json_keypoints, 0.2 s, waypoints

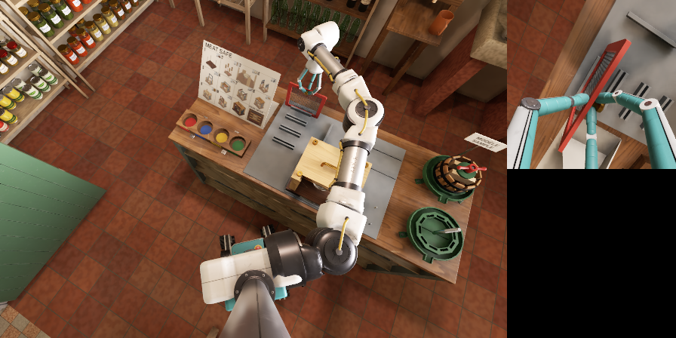R 726 -426 184, 0 0 -100, -76 65 0, 10, tips 0 -10 200, 10 6 200, -11 6 200. Base. Camera 53 -21 1078, 35 -7 -93, -21 -98 0
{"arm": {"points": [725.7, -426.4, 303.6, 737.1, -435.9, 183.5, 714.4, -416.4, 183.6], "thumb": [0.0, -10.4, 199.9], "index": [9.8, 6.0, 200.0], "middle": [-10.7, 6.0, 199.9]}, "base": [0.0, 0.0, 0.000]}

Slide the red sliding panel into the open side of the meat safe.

{"arm": {"points": [725.9, -426.0, 303.3, 737.2, -435.4, 183.3, 714.7, -416.2, 183.3], "thumb": [0.0, 11.6, 190.9], "index": [-13.2, -8.0, 188.0], "middle": [15.3, -8.0, 188.0]}}
